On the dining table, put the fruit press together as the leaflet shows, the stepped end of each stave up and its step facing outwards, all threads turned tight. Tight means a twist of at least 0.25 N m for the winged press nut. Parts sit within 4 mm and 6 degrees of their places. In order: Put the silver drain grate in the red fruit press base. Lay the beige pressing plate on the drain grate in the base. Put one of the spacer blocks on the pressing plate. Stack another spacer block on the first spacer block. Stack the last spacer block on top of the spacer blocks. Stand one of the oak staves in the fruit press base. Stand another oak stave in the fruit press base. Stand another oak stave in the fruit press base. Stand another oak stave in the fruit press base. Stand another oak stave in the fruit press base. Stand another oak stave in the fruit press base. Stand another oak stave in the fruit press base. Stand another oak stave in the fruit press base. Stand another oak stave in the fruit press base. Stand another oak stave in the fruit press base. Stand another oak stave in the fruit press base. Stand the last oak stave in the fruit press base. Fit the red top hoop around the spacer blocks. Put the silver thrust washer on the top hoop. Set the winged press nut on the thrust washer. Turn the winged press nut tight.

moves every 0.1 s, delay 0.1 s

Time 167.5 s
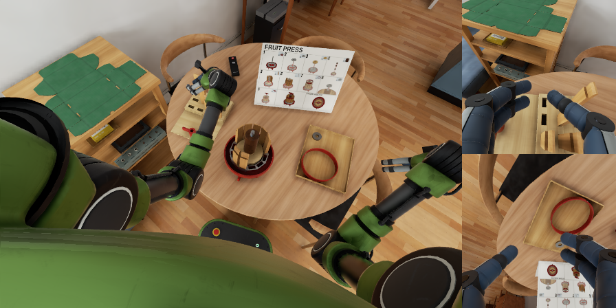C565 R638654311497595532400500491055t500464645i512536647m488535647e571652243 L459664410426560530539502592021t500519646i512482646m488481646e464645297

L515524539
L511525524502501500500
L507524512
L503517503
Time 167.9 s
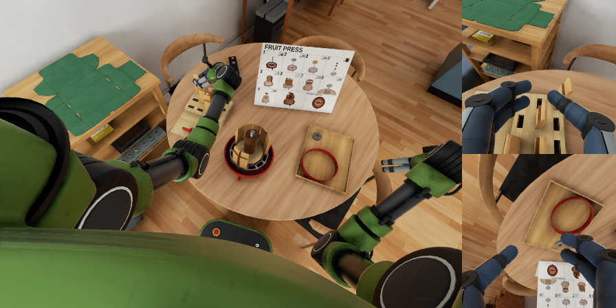C565 R638654311497595532400500491055t500464645i512536647m488535647e571652243 L463673425425559531539501592021t500519646i512482646m488481646e468637310

L501509500
hold
L500501499500500500500
hold
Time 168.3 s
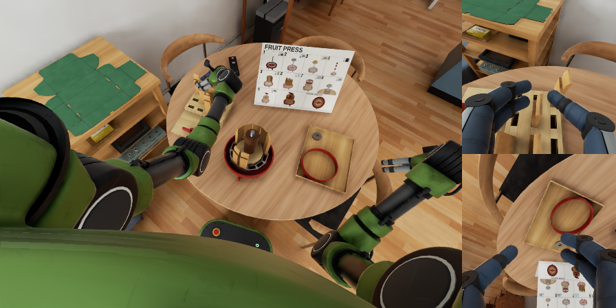C565 R638654311497595532400500491055t500464645i512536647m488535647e571652243 L464676426426559532540500592021t500519646i512482646m488481646e468637311

hold
hold
hold
L500503500
L501507501
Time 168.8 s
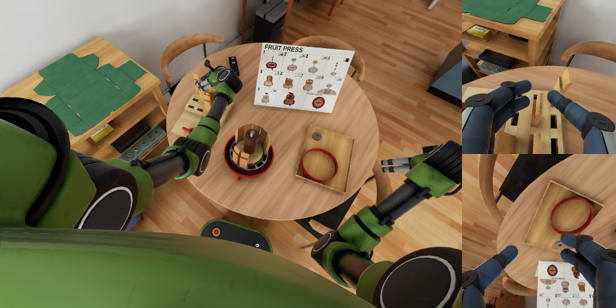C565 R638654311497595532400500491055t500464645i512536647m488535647e571652243 L464676426426559532540500592021t500519646i512482646m488481646e469637311

L502511501500499500500
L501512500
L500512499
L499512498
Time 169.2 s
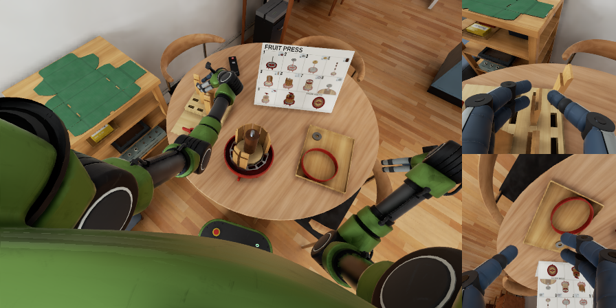C565 R638654311497595532400500491055t500464645i512536647m488535647e571652243 L465680426425558531539500592021t500519646i512482646m488481646e469636312

L498513497
L498513497
L498513497
L499511498
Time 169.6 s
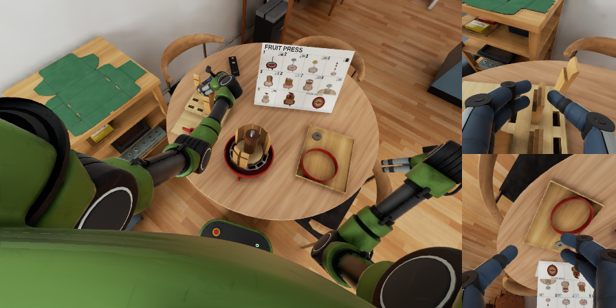C565 R638654311497595532400500491055t500464645i512536647m488535647e571652243 L464684426425559531539500592021t500519646i512482646m488481646e469636312

L499508498
hold
hold
hold
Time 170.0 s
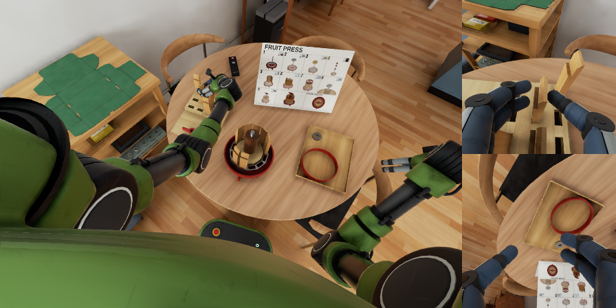C565 R638654311497595532400500491055t500464645i512536647m488535647e571652243 L464687425425559531539500592021t500519646i512482646m488481646e469636312

L499499499
hold
Lt500495500i500504500m500505500
L499500499
Lt500495500i500504500
Lt500495500i500504500m500505500
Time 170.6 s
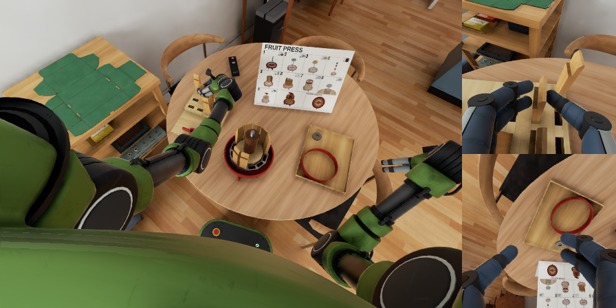C565 R638654311497595532400500491055t500464645i512536647m488535647e571652243 L464687425425559531539500592013t500515646i512485646m488485647e469636312

Li500504500m500505500
Lt500500499i500504501m500500499
Lt500489495i500506497m500509496
Lt500479489i500513493m500516492
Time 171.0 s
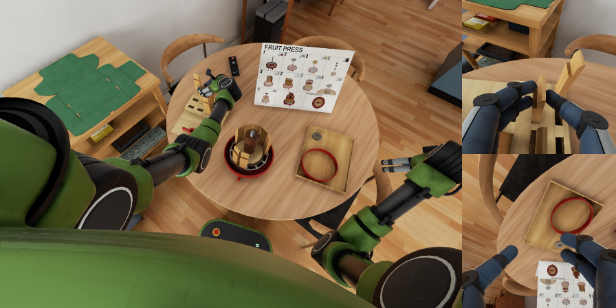C565 R638654311497595532400500491055t500464645i512536647m488535647e571652243 L464687425425559531539500592008t500513645i512490646m488486646e469636312

Lt500476487i500515491m500520491
Lm500521491
Lt500476487i500516492m500523490
Lt500475486i500517492m500524489
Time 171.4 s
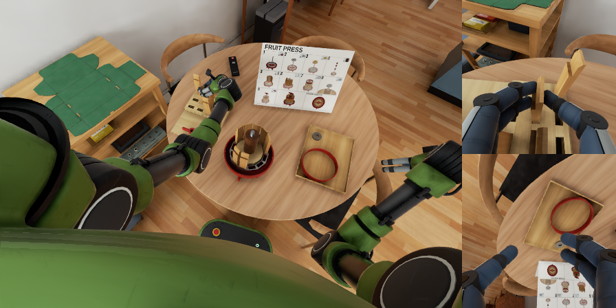C565 R638654311497595532400500491055t500464645i512536647m488535647e571652243 L464687425425559531539500592005t500510644i512491645m488486646e469636312

Li500518491m500525488
L500498499
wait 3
L499491499
L499482499
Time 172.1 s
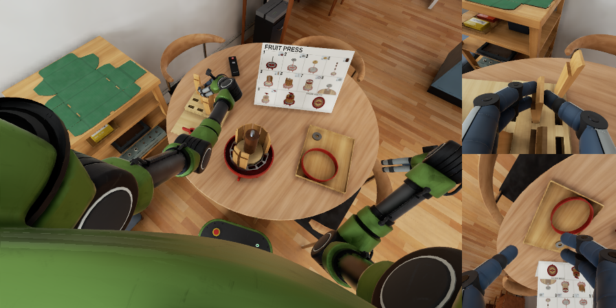C565 R638654311497595532400500491055t500464645i512536647m488535647e571652243 L464687425425559531539500592005t500510644i512491645m488486646e469636312

L499470500
L500463500502501500500t500476486i500517492
L500464499507502499500
L500470497513505499500
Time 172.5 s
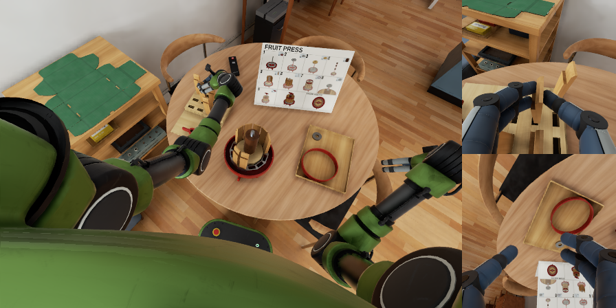C565 R638654311497595532400500491055t500464645i512536647m488535647e571652243 L464679426425559532539500592005t500510644i512491645m488486646e469637311

L500474496518507498500
L502473495521509498500
L504472494521511499500
L506471492521512500500
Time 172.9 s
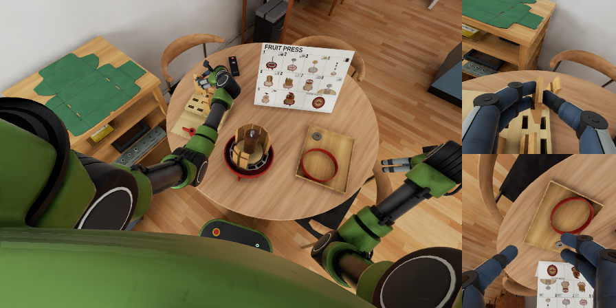C565 R638654311497595532400500491055t500464645i512536647m488535647e571652243 L465670425430553547545483588005t500510644i512491645m488486646e466642302

L508471490520513500500
L511471488519514500500
L514473485518516501500
L516475481517517502500
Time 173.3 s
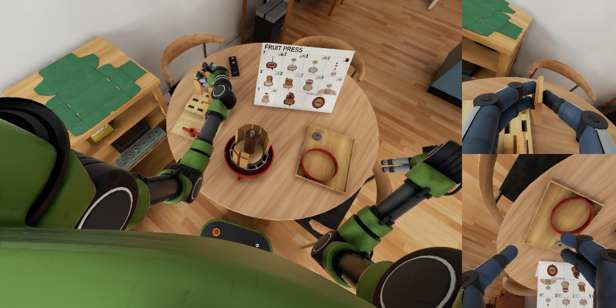C565 R638654311497595532400500491055t500464645i512536647m488535647e571652243 L469659423440539570558462572004t500510644i512491645m488486646e461649289

L518478477515519503500
L519480473513520504500
L520484469511521505500
L520488466509521505500t500476487i500518491m500526487
